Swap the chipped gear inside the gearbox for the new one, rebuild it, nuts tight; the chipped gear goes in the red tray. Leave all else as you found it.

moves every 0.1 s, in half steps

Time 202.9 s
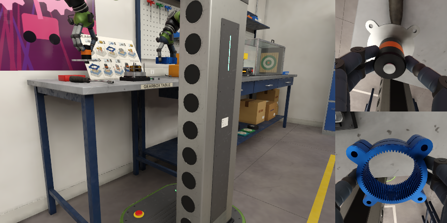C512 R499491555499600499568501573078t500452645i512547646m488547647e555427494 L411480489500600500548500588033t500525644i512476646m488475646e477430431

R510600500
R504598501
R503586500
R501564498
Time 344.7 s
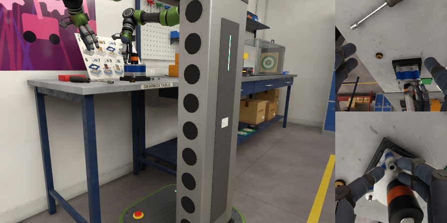C512 R444490549493599511513490599018t500482645i512517647m488516646e527431522 L413478499532593519449500586096t500557645i512444647m488444647e478431428

R495470506500530500500
R493478509498552499500
R489486511500570500500
R487492513501582498500
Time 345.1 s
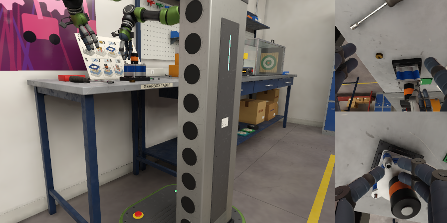C512 R442486551496599512535490593018t500482645i512517647m488517646e528431522 L413478499532593519449500586096t500557645i512444647m488444647e478431428

R489496514501588498500
R494496521500586500500
R502498532502578501500
R526500554502558501500
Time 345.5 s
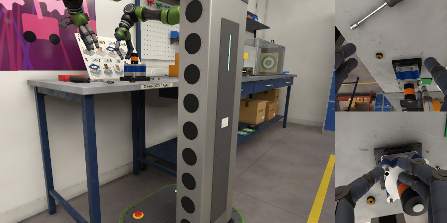C512 R441485554503599512574489567018t500482645i512517647m488517646e530432521 L413478499532593519449500586096t500557645i512444647m488444647e478431428

R559500574
R590500586
R613498583
R625498578
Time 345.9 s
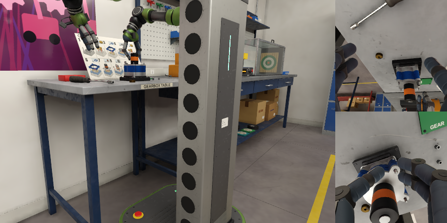C512 R452486567505599512583489555018t500482645i512517647m488517646e535432520 L413478499532593519449500586096t500557645i512444647m488444647e478431428

R628498573
R626510569501500498500
R619526565 L501500498
R591560549
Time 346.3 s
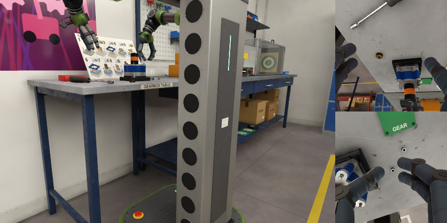C512 R473487579504599512583490555018t500482645i512517647m488517646e541432516 L414478499532593519449500586096t500557645i512444647m488444647e478431428

R556596529
R524612511
R509604502
R503572500
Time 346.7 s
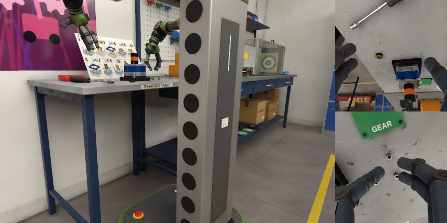C512 R480503583505599512583489555018t500482645i512517647m488517646e541432516 L413478499532593519449500586096t500557645i512444647m488444647e478431428

R502540497
hold
hold
hold
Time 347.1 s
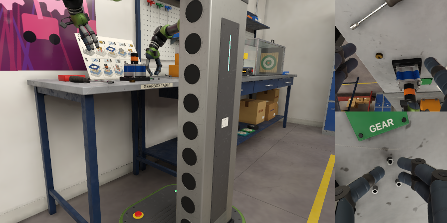C512 R480508582505599512583489555018t500482645i512517647m488517646e541432516 L413478499532593519449500586096t500557645i512444647m488444647e478431428

hold
R502506501495508503500
R502514501488516506500
R503520502484520508500
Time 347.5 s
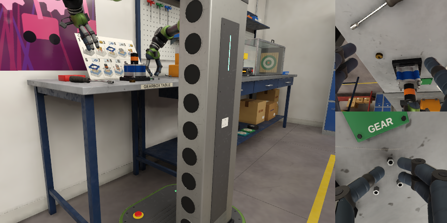C512 R480509582504600508585492551018t500482645i512517647m488517646e540432517 L413478499532593519449500586096t500557645i512444647m488444647e478431428

R503522502487520507500
R502522501491514505500
R501522498
R502516497
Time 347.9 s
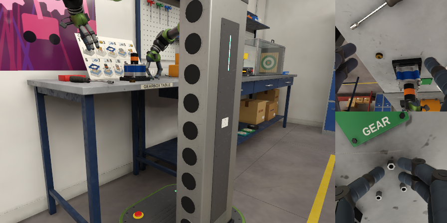C512 R480513583502600503589497545018t500482645i512517647m488517646e539432519 L413478499532593519449500586096t500557645i512444647m488444647e478431428

hold
hold
hold
Rt500504500i500496500m500496500
Ri500495500
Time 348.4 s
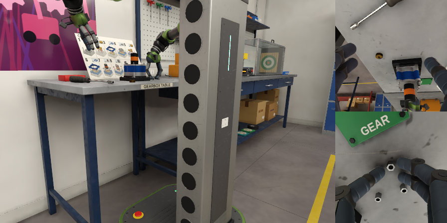C512 R480514583502600503589497545015t500484645i512516647m488516646e539432519 L413478499532593519449500586096t500557645i512444647m488444647e478431428

Rt500505500i500495500m500496500
Rt500505500i500495500m500496500
Rt500505500i500495500m500496500
Rt500505500i500494500m500496500
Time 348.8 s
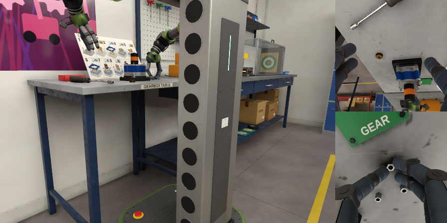C512 R480514583502600503589497545005t500489646i512511647m488511646e539432519 L413478499532593519449500586096t500557645i512444647m488444647e478431428

Rt500499500i500499499m500495500
Rt500499500m500495500
Ri500500499m500495500
Rt500504498i500496499m500499499
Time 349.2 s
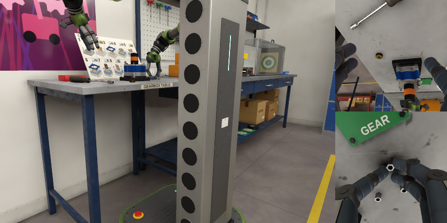C512 R480514582502600503589497545003t500488646i512511647m488506647e539432519 L413478499532593519449500586096t500557645i512444647m488444647e478431428

Rt500508497i500493498m500498498
Rt500512495i500490497m500496497
R500498500i500490496m500495498
R500490500t500508497i500489496
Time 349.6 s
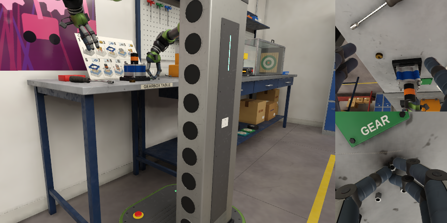C512 R480514583502600503589497545000t500492644i512511647m488503644e539432519 L413478499532593519449500586096t500557645i512444647m488444647e478431428

R501478498i500487495m500498499
R501464498
R501452498m500498499
R501438498
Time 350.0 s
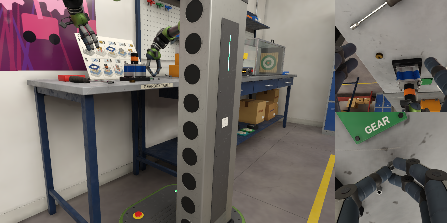C512 R480508583501600503589497545000t500492644i512511647m488502644e540432518 L413478499532593519449500586096t500557645i512444647m488444647e478431428

R501424498
R501414498
R502406497
R500408487501498498500
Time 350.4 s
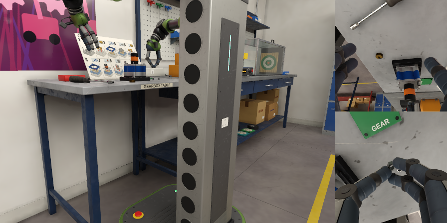C512 R480494583501600503589497545000t500492645i512511647m488502644e541432516 L413478499532593519449500586096t500557645i512444647m488444647e478431428

R495416473
R490440444504494498500
R484464416505492497500
R482484394507490495500
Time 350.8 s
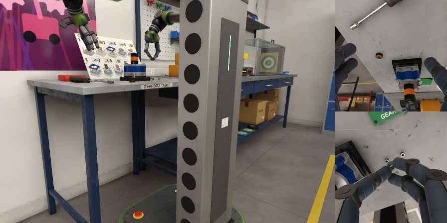C512 R478485574503600506588495548000t500492645i512511647m488502644e544432512 L413478499532593519449500586096t500557645i512444647m488444647e478431428

R479492387508490496500
R479496384507488498500
R479498384507488498500
R476500385507490498500
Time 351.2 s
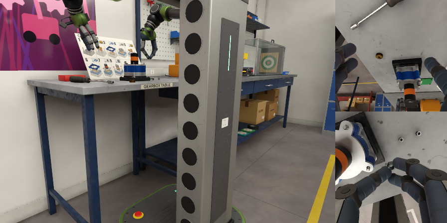C512 R474484555505599511584490553000t500492645i512511647m488502644e553431505 L413478499532593519449500586096t500557645i512444647m488444647e478431428

R472500387504492498500
R460500392503494500500
R447498405500498500500
R439498432500508500500
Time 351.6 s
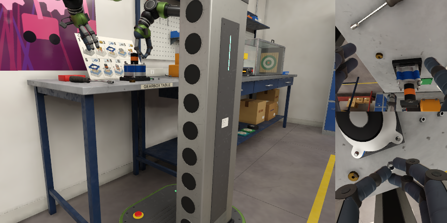C512 R468484538506599513583488555000t500492645i512511647m488502644e559430508 L414478499532593519449500586096t500557645i512444647m488444647e478431428

R438496459499518502500
R444496484499526502500t500507497i500487494
R453496499499528502500
R465496506499526502500
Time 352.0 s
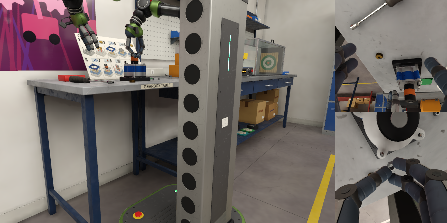C512 R459484535507599512589488543000t500492645i512510647m488502644e554432512 L413478499532593519449500586096t500557645i512444647m488444647e478431428

R475496506499520502500
R486496504
R494498501502506501500
R500498500
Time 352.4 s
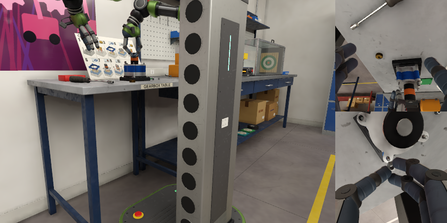C512 R456484536508599511592489537000t500492645i512510647m488502644e551432513 L413478499532593519449500586096t500557645i512444647m488444647e478431428

hold
hold
R501500498
R501504498
R501508498
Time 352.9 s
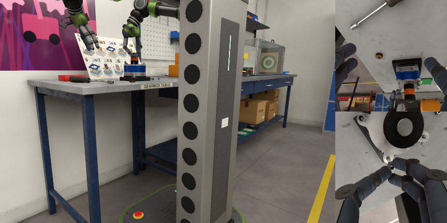C512 R456484536507599511592489537000t500492645i512510647m488502644e551432513 L413478499532593519449500586096t500557645i512444647m488444647e478431428

R501512498502500501500
R501514498
R501516498504500501500
R502516497
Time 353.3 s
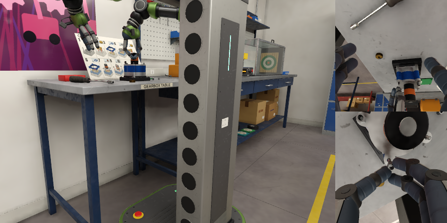C512 R456486536507599513592489536000t500492645i512510647m488502644e551432513 L413478499532593519449500586096t500557645i512444647m488444647e478431428

R502514497
R501514498
R501514498
R501514498
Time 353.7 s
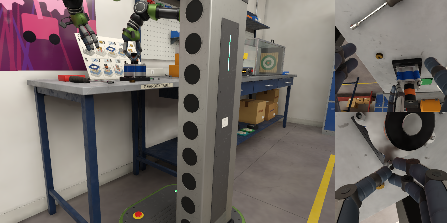C512 R456489536507599513592488536000t500492645i512510647m488502644e551432513 L413478499532593519449500586096t500557645i512444647m488444647e478431428

R501514498t500506498i500486494
R503512500
hold
hold
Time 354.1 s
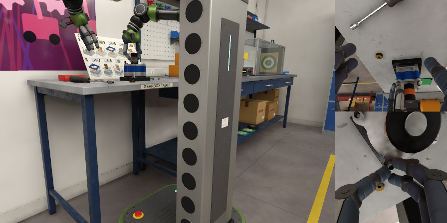C512 R456491536507599513592489536000t500491645i512510647m488502644e552432513 L413478499532593519449500586096t500557645i512444647m488444647e478431428

hold
Rt500504499i500492497m500499500
Rt500501500i500499500m500499500
Rt500499500i500501500m500501500
Rt500497500i500503500m500503500
Rt500496500i500504500m500505500
Rt500493500i500507499m500510501
Rt500493500i500505499m500511502
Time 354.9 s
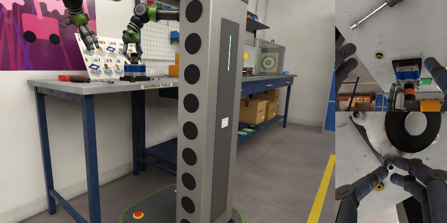C512 R456491536507599513592488536007t500486645i512515647m488507644e552432513 L413478499532593519449500586096t500557645i512444647m488444647e478431428

Rt500496500i500503499m500509502
Rt500498500m500506501
Ri500499500
R501494498m500502501
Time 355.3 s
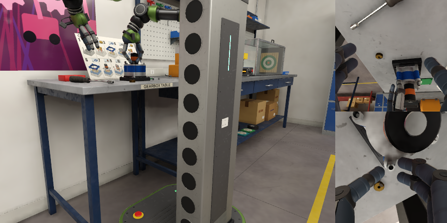C512 R456491536507599513592488536017t500482645i512518646m488516646e552432513 L413478499532593519449500586096t500557645i512444647m488444647e478431428

R501482498
R508472496500494500500
R525468491497482500500
R548472497496470499500
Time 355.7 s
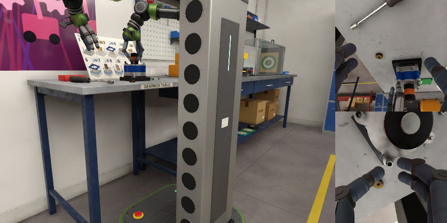C512 R457488536507599513591489539018t500482645i512517646m488517647e552432513 L413478499532593519449500586096t500557645i512444647m488444647e478431428

R573482514497466498500
R585492541498470499500
R584498571498480499500
R574500596
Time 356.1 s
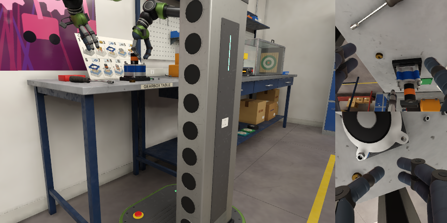C512 R469486541505599513583489554018t500482645i512517646m488517647e559430508 L413478499532593519449500586096t500557645i512444647m488444647e478431428

R561498614
R553510618
R543530613
R535558591
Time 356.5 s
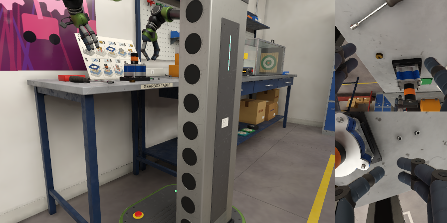C512 R478487559505599512582490556018t500482645i512517646m488517647e554431504 L413478499532593519449500586096t500557645i512444647m488444647e478431428

R521588557
R511604524
R505600507
R503576500
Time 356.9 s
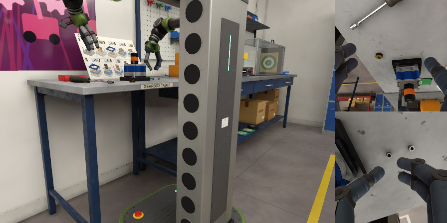C512 R480502566505599512582489556018t500482645i512517646m488517647e550432506 L413478499532593519449500586096t500557645i512444647m488444647e478431428

R501544498
hold
hold
hold
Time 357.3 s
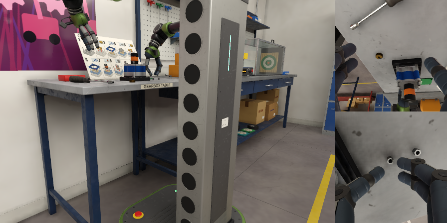C512 R480508566505599512582489555018t500482645i512517646m488517647e549432507 L413478499532593519449500586096t500557645i512444647m488444647e478431428

R504502501496490502500
R505506504492480504500
R505508504486466504500
R505510504485460503500
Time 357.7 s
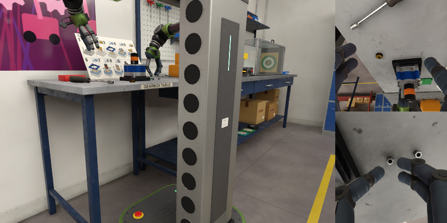C512 R481509566503600509577492563018t500482645i512517646m488517647e547432508 L413478499532593519449500586096t500557645i512444647m488444647e478431428

R505514504488464503500
R503520502490476503500
R502524501
R501524498
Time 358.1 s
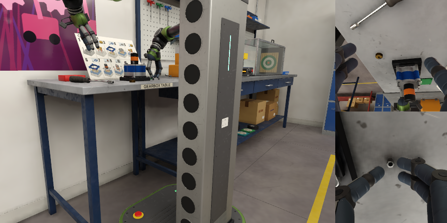C512 R481512567500600503566497575018t500482645i512517646m488517647e544432513 L413478499532593519449500586096t500557645i512444647m488444647e478431428

R501518498
hold
hold
hold
Rt500504500i500496500m500495500
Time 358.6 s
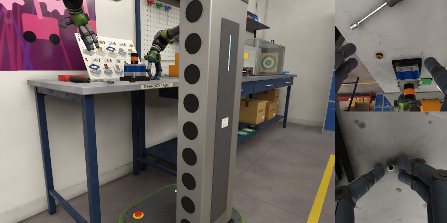C512 R481514567500600503566498575017t500482645i512517646m488517647e543432513 L413478499532593519449500586096t500557645i512444647m488444647e478431428

Rt500505500i500495500m500494500
Ri500495500m500494500
Rt500505500i500495500m500494500
Rt500505500i500495500m500494500
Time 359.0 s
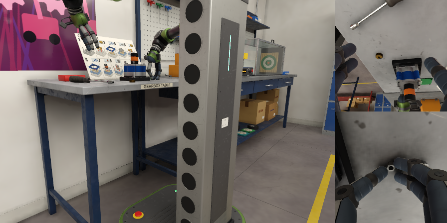C512 R481514567500600503566498575007t500487645i512511647m488510647e543432513 L413478499532593519449500586096t500557645i512444647m488444647e478431428

Rt500505500i500495500m500494500
Rt500501499i500498499m500498499
Rt500505497i500495497m500497497
Rt500508496i500492496m500495497
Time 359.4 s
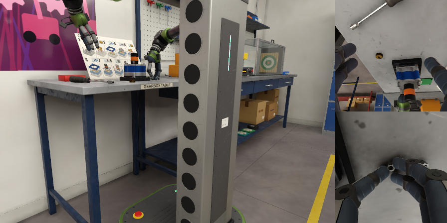C512 R481514567500600503566498575001t500489645i512510647m488505646e543432513 L413478499532593519449500586096t500557645i512444647m488444647e478431428

Rt500509496m500495497
R501496498i500491496
R501488498m500497499
R501478498i500490496
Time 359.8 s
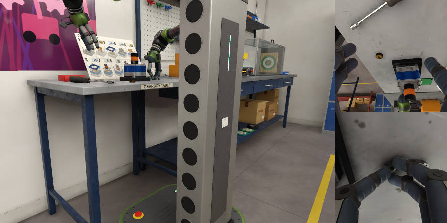C512 R481514567500600503566498575000t500491644i512510647m488502644e543432513 L413478499532593519449500586096t500557645i512444647m488444647e478431428

R501462498
R503448500
R501432498
R501420498
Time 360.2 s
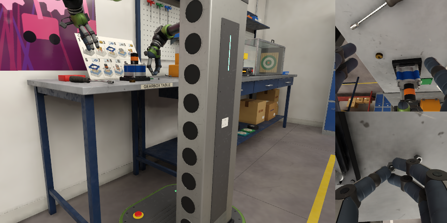C512 R481506567500600503566498575000t500491644i512510647m488501644e544432512 L413478499532593519449500586096t500557645i512444647m488444647e478431428

R501410498
R500404497
R490408497501506498500
R475420493504516498500
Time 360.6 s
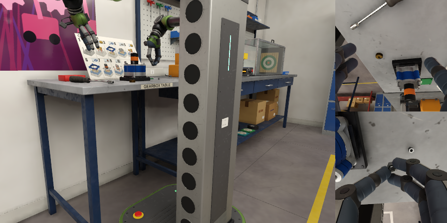C512 R481492567500600503566497575000t500491644i512510647m488501644e545432510 L413478499532593519449500586096t500557645i512444647m488444647e478431428

R446444488507530498500
R421466481508542496500
R408484478510548497500
R409492477510548497500
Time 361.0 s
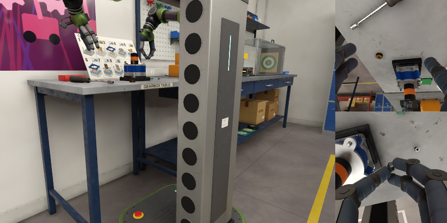C512 R470484565504600507580493560000t500491644i512510647m488501644e545432512 L413478499532593519449500586096t500557645i512444647m488444647e478431428

R419496480508544499500
R432496482507536501500
R449496488506528499500
R463496489504520501500
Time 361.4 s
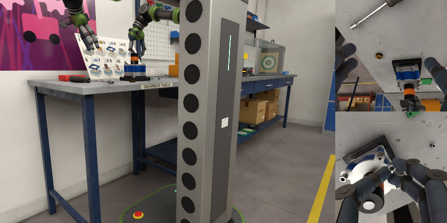C512 R458484562507599510591489541000t500491644i512510647m488501644e542432515 L413478499532593519449500586096t500557645i512444647m488444647e478431428

R478496493503514500500
R491498495t500506498i500489495
hold
hold
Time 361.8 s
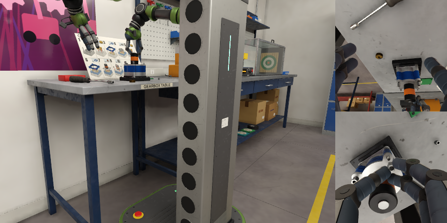C512 R455483561508599511593488535000t500491644i512510646m488501644e540432516 L413478499532593519449500586096t500557645i512444647m488444647e478431428

hold
R503502500
R502506501499500502500
R502512501496500502500
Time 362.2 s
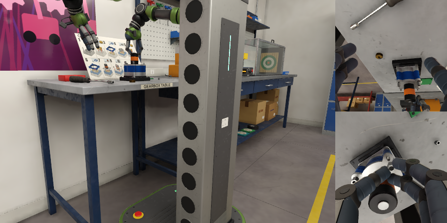C512 R455484562508599511593489535000t500491644i512510646m488501644e540432516 L413478499532593519449500586096t500557645i512444647m488444647e478431428

R502514501
R502514501494500501500
R500514500
R500514500
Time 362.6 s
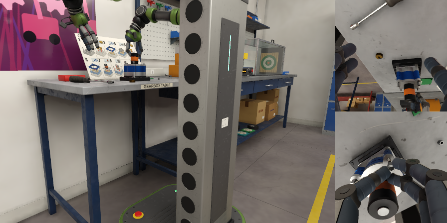C512 R455486562507599508593490535000t500491644i512510646m488501644e540432517 L413478499532593519449500586096t500557645i512444647m488444647e478431428

R500514500499500502500
R500514500
R503514500
R503514500
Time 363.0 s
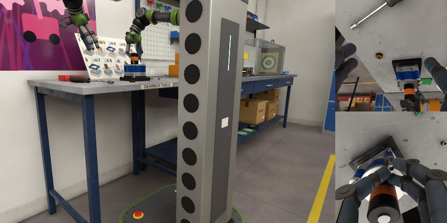C512 R455489562507599508593491535000t500491644i512510646m488501644e540432517 L413478499532593519449500586096t500557645i512444647m488444647e478431428

R503514500
R501510498
hold
hold
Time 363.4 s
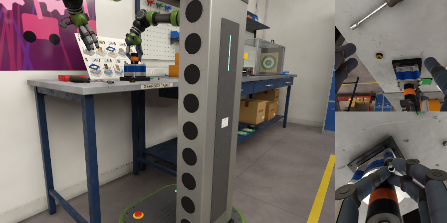C512 R455491562507599508593491535000t500491645i512510646m488501644e540432517 L413478499532593519449500586096t500557645i512444647m488444647e478431428

hold
Rt500504499i500494498m500499500
Rt500501500i500499500m500499500
Rt500499500i500501500m500501500
Rt500498500i500502500m500503500
Rt500496500i500503500m500505500
Rt500493500i500506500m500510501
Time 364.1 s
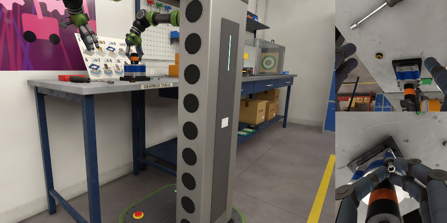C512 R455491562507599508593491535004t500487645i512513647m488504644e540432517 L413478499532593519449500586096t500557645i512444647m488444647e478431428

Rt500493500i500506500m500511502
Rt500496500i500503500m500510502
hold
Rm500504501
